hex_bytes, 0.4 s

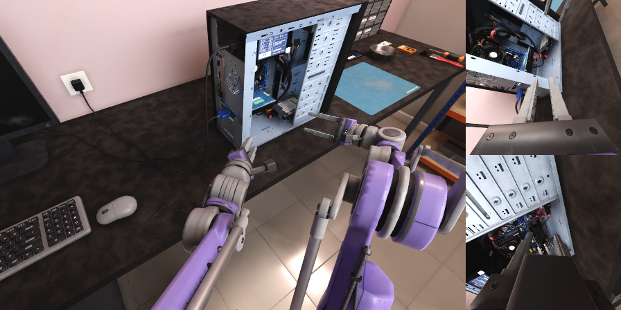R 264 505 615, -70 24 67, -19 85 -49, 44. L 55 491 492, 27 30 92, 42 82 -39, 22. Camera 1474, 0 74 68, 100 0 0

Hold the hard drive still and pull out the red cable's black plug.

90A86494E85C8465417339178E2C8B8E6801B75BAC
